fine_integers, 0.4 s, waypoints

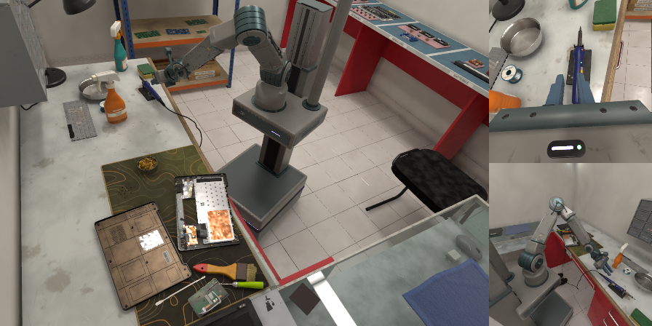R 389 -391 870, 5 -77 -63, -99 6 -15, 21. Base. Camera 1113 617 1615, -59 -39 -71, -64 76 12
38930,-39061,87004,16150,-18387,9235,2056,0,0,0

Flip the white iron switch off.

46025,-25529,87630,20767,-15276,8053,1057,-1,0,-2
